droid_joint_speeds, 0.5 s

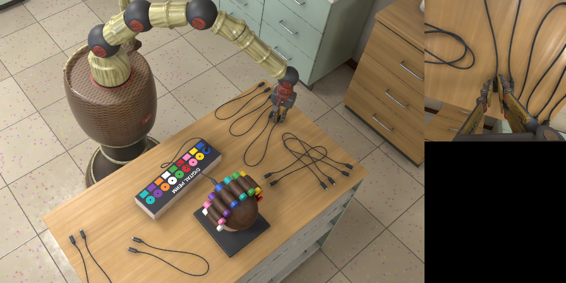R joints -24 46 20 65 4 48 -76, 694 315 873, 0 5 -100, -99 -14 -1, 12. Torso joints 257. Base. Camera 1104 -831 2437, -30 46 -83, 82 58 2

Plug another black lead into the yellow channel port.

[0.06, -0.25, -0.01, 0.16, 0.23, 0.14, 0.10, 1.00, 0.000, 0.000, 0.000, 0.000]
